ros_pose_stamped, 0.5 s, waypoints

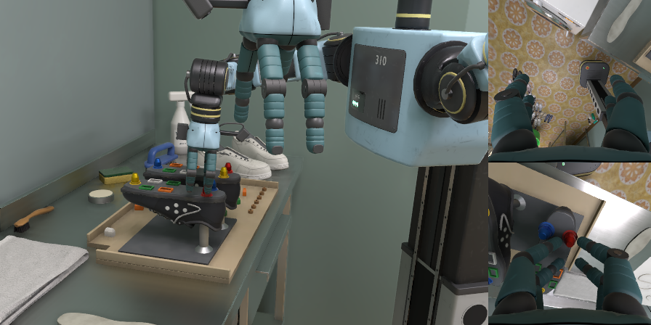R 432 -107 1078, 8 -1 -100, 12 99 0, 20, tips 18 -18 131, 19 18 131, -19 16 130, -19 -16 130. L 430 389 1311, 0 0 -100, 0 -100 0, 112, tips 19 66 131, 19 -66 131, -19 -66 131, -19 66 131. Base. Camera 574 853 1413, -23 -93 -28, -97 23 3
right_pose: {position: {x: 0.4316, y: -0.1070, z: 1.0781}, orientation: {x: 0.060, y: 0.997, z: -0.003, w: 0.043}}
right_gripper: {position: 0.0203}
right_thumb: {thumb_x: 0.0185, thumb_y: -0.0182, thumb_z: 0.1307}
right_index: {index_x: 0.0186, index_y: 0.0184, index_z: 0.1308}
right_middle: {middle_x: -0.0186, middle_y: 0.0160, middle_z: 0.1301}
right_ring: {ring_x: -0.0186, ring_y: -0.0161, ring_z: 0.1301}
left_pose: {position: {x: 0.4300, y: 0.3889, z: 1.3114}, orientation: {x: 1.000, y: 0.001, z: -0.001, w: 0.001}}
left_gripper: {position: 0.1117}
left_thumb: {thumb_x: 0.0186, thumb_y: 0.0661, thumb_z: 0.1310}
left_index: {index_x: 0.0186, index_y: -0.0661, index_z: 0.1310}
left_middle: {middle_x: -0.0186, middle_y: -0.0661, middle_z: 0.1310}
left_ring: {ring_x: -0.0186, ring_y: 0.0661, ring_z: 0.1310}
base: {forward: 0.0000, left: 0.0000, turn_left: 0.000}

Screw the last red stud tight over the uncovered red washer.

right_pose: {position: {x: 0.4227, y: -0.0892, z: 1.0782}, orientation: {x: -0.519, y: 0.853, z: 0.024, w: 0.037}}
right_gripper: {position: 0.0224}
right_thumb: {thumb_x: 0.0185, thumb_y: -0.0183, thumb_z: 0.1306}
right_index: {index_x: 0.0186, index_y: 0.0177, index_z: 0.1308}
right_middle: {middle_x: -0.0186, middle_y: 0.0180, middle_z: 0.1306}
right_ring: {ring_x: -0.0186, ring_y: -0.0181, ring_z: 0.1309}
left_pose: {position: {x: 0.4302, y: 0.3886, z: 1.3112}, orientation: {x: 1.000, y: 0.001, z: 0.000, w: 0.001}}
base: {forward: 0.0000, left: 0.0004, turn_left: 0.000}
